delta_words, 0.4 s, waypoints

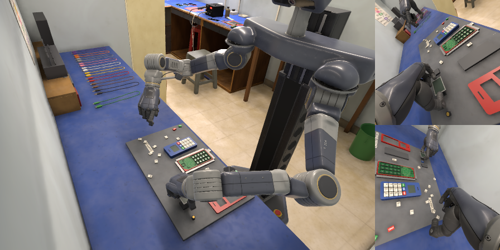R -115 567 752, 0 100 0, -14 0 -99, 28, tips 16 17 107, 16 77 108, 6 44 74, -10 40 66, -22 39 60. L 16 640 435, -1 100 0, 53 0 -85, 23, tips 17 -20 107, 17 -72 108, 6 -44 68, -10 -40 60, -21 -39 55. Base. Camera 673, 3 61 79, 100 -4 0

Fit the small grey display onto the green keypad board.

R right 0 tipaway 0 close 1t500500500i500500500m500500500r500500500l501500500 L right 8 up 5 away 89 tipright 1 close 15t499495498i500504499m500500496r500499496l500499497
